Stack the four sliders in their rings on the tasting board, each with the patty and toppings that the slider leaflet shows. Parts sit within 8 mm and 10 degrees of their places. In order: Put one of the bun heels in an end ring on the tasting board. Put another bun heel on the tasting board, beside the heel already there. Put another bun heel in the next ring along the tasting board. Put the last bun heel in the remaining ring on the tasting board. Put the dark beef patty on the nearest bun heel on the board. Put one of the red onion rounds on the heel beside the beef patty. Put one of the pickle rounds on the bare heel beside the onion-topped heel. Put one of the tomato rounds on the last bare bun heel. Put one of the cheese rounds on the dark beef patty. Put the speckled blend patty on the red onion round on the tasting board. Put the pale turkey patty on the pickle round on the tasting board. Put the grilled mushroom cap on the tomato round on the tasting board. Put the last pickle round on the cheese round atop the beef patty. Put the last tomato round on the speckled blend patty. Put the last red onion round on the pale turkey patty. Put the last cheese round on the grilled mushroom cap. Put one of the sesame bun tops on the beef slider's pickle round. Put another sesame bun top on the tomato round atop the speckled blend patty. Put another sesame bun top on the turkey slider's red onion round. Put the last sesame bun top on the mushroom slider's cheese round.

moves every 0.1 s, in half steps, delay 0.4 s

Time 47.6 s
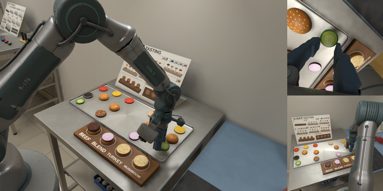C531 R524648397496600491462490408042e462519373

R388494484
R408498487
R438504488
R465510493
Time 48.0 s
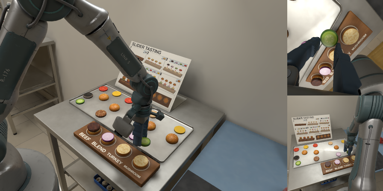C531 R499643393497600491461491408042e446507369

R483506497
R493500499
hold
hold
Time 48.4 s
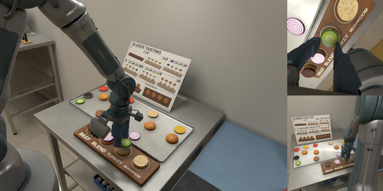C531 R485644391496599491462490408042e439504367

R499506499
R499514499
R499520499
R499518499
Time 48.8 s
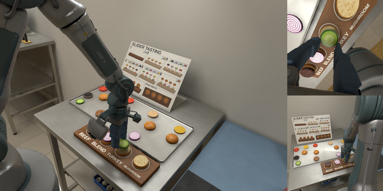C531 R485644391496599491462490408042e439504367

R499514499
R497508497499500499512
R497502494
R497500494500500500500
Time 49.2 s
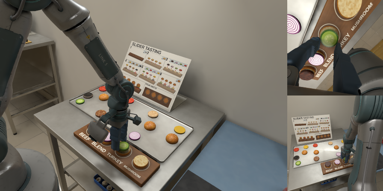C531 R485648391496599491461490408042e442505369

R497498494
R497498497
hold
hold
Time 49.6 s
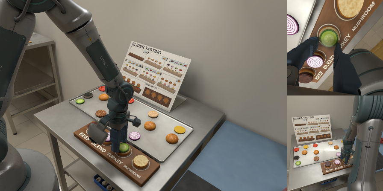C531 R485650390496599490461489408054e442506369

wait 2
R497480500500502500500
R497466508500508500500
R497462545501520499500
R498470583500530500500
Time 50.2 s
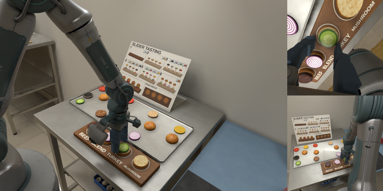C531 R485650390496599490461489408054e442506369

R498482615500538500500
R499496627500544500507
R499502633501546499500
R501502634501546499500
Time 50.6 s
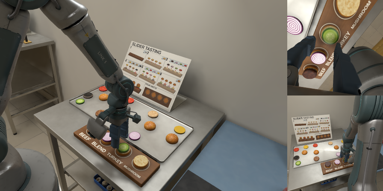C531 R485643399495599491450490414054e439505371

R501502634503546500500
R501502634503546500500
R502502636503546500500
R502502636503544500500
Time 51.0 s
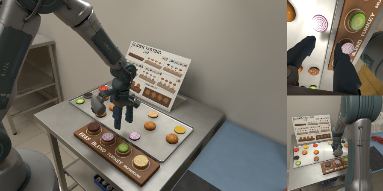C531 R484643427493599492425489435061e441511385

R505504636503544500500
R506506632503544497500
R505510619503540497500
R502512599503534500500
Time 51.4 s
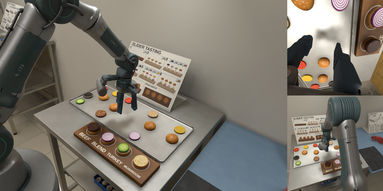C531 R484644453490599495409489460061e444521399

R504516566503524500500
R504516535504516499500
R501508513
hold
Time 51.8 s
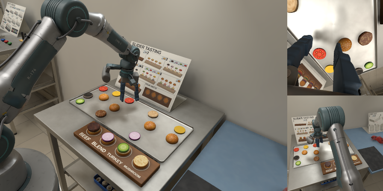C531 R485646479490599497401490488061e446535413

hold
R499498499500500500500
hold
hold
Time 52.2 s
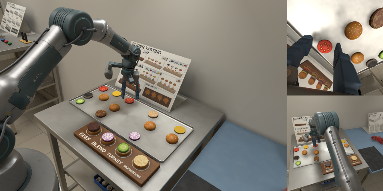C531 R486649487490599500401490498061e447538416

R496508499
R493520499
R493534499
R496536499
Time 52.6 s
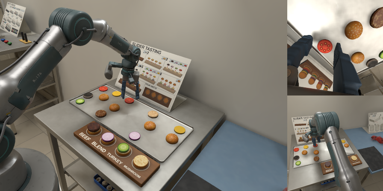C531 R486649487489599500401489498061e447539416

R497530497
R499516499500500500481
R501504499
R504500499
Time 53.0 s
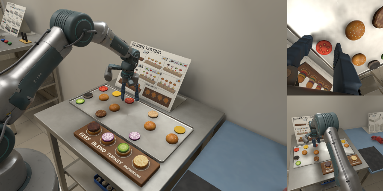C531 R485655487489599500401489498061e448542417

hold
hold
hold
hold
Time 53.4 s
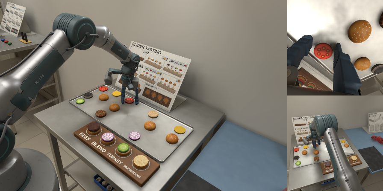C531 R486658487489599499401489498053e448543418

R496498499500500500493
hold
hold
hold
R497482497
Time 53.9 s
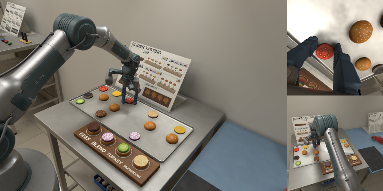C531 R486658487490599499401490498048e448543418

R499464493
R503444469500500500504
R507438439
R512450407
R513470383
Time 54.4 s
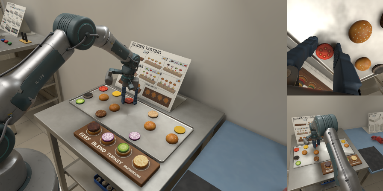C531 R486656487490599500401490498048e448541417

R515484373
R515490373
R516492371
R516494371
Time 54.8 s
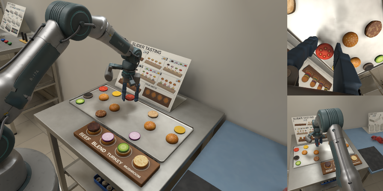C531 R488646472490599500401490498048e447528405

R516492371
R516492371
R516492371500500500500
R515494370
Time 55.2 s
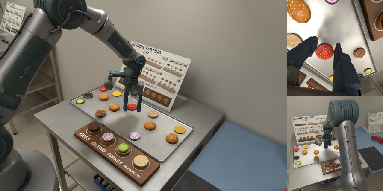C531 R493644442490599500401490498048e448517391

R515494370
R516494371
R518494373
R518494376
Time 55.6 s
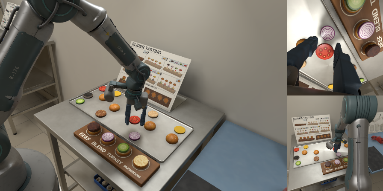C531 R496643419490599501401490498048e448511376

R516498388
R512504407
R507508436
R503510463
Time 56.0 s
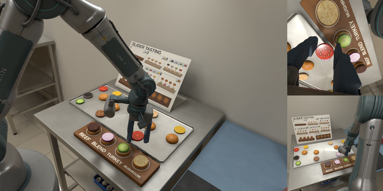C531 R501642389490599501401490498048e448507364

R501508484
hold
hold
hold
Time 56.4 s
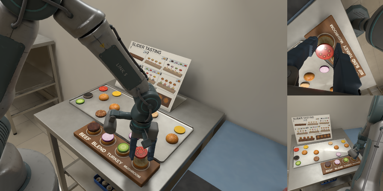C531 R503644375490599500401490498048e450507358

R499504499
R500514500
R501520499
R501518499
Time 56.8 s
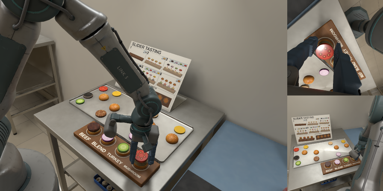C531 R503645374490599500401490498048e450507358

R499512499
R497508500500500500512
R496502499
R494498497
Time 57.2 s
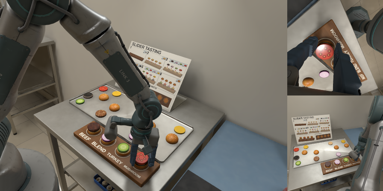C531 R504648374490599500401490498048e453509359

R494498497
hold
hold
hold
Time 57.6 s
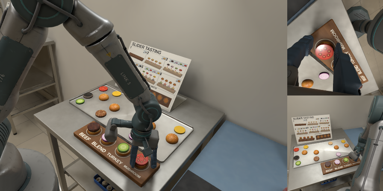C531 R503650374490599500401490498060e454510359

hold
R497480500
R494464508500502500500
R486460542500506500500
R476468578500508500500
R468482610500510500500
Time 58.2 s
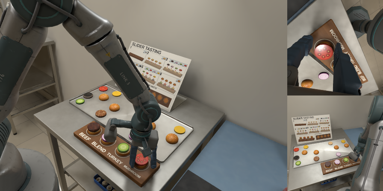C531 R503650374490599500401490498060e453509359

R464492623500512500500
R463500627500512500500
R461500629503512500500
R461502629503514500500
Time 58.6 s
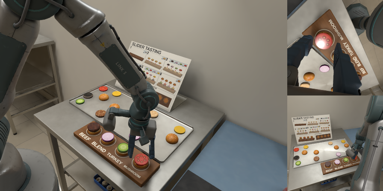C531 R499642389490599500401490504060e447507364

R461500629503514500500
R461502629503512500500
R463502630503512500500
R463502630503514500500
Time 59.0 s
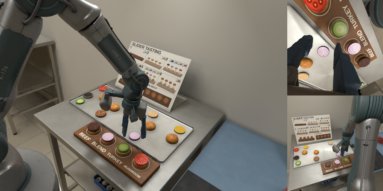C531 R492643413490599500401490512060e444509377

R463500630503514500500
R464500629503512500500
R464502629503512500500
R463502630503514500500
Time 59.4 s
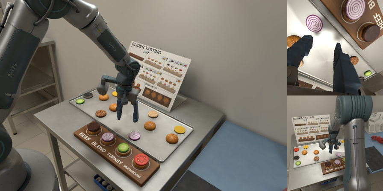C531 R484643441490600501403490521060e442514390

R463502630503514500500
R464502629503512500500
R465504627503512500500
R468508613503512500500
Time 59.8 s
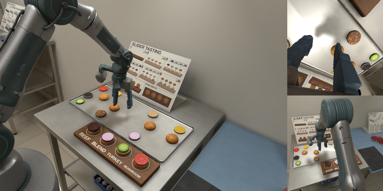C531 R476644468490600502405490530060e439523405

R473512595503510500500
R483516562503508500500
R490516535
R497510511
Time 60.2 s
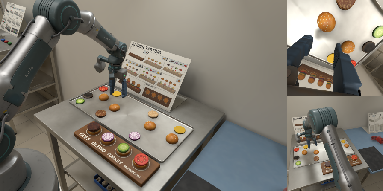C531 R468645495490600503409490539060e437536419

R499502501
R499498499
hold
R497500500
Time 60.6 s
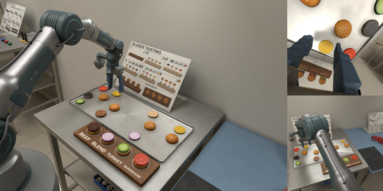C531 R464649507490599504410490543060e436543425

R494508500
R493520501
R494532500
R497536500
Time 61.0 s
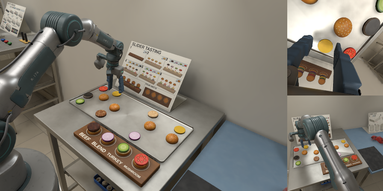C531 R464649507490599504410489543060e436543425

R497528497
R497516497501500499482
R500504497
R503500497
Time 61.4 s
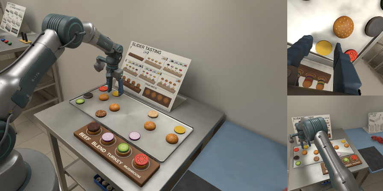C531 R464656508490599504410489543060e436547427

hold
hold
hold
R497498497500500500493
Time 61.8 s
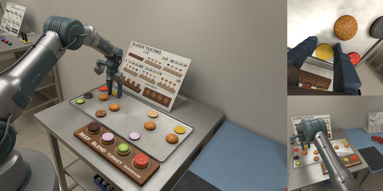C531 R464658508491599505410490543048e437547427

R497498497500500500504
hold
hold
R497480497
R497462494
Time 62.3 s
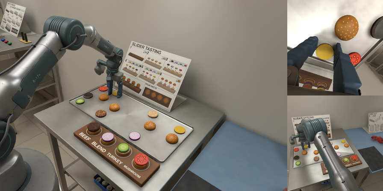C531 R464658508491599505410490543047e437547427

R494444475
R489438449
R483446415
R476464385
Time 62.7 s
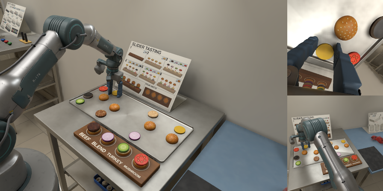C531 R464653507491599505410490543047e436545426

R475480370
R475484367
R474486368
R474486368
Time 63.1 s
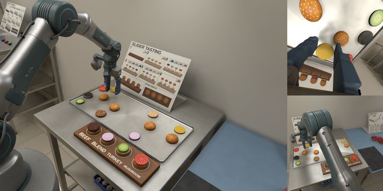C531 R461644488491599506410490543047e433528414

R474486368
R475486367
R475486367
R475488370
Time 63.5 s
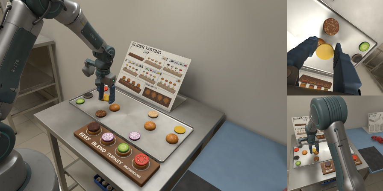C531 R456642460491599506410490543047e429513397

R478494384
R481500404
R486506435
R492508460
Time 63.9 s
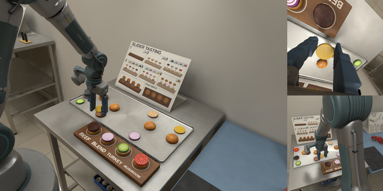C531 R452639436491599506410490543047e424503379

R496506484499500501500
hold
R499498499
hold
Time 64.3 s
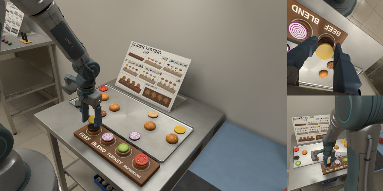C531 R450640421491599505410490543047e422500372

R499498496
R497510497
R496522499
R497524500
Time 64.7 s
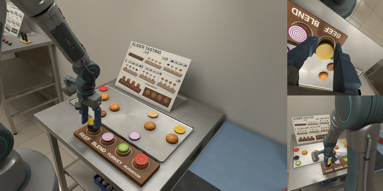C531 R450641420491599505410490543047e422500372

R497516500500500500512
R496506499
R494500500
R494498500
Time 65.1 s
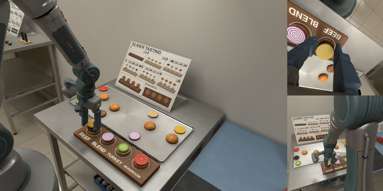C531 R450645420490599504411490543047e424501375

hold
hold
hold
hold
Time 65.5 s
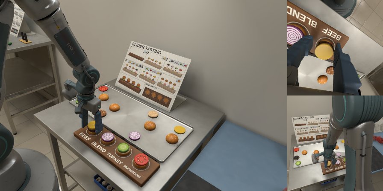C531 R449646421490599504411490543060e424502376

hold
R499484499
R499470504
R500458528
R503460557500500500503
R507476589
R508496610500500500500
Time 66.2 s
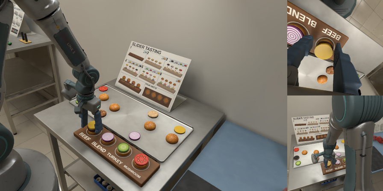C531 R449644421490599504411489543060e423501374

R508512619
R507520612
R505530593
R504536569
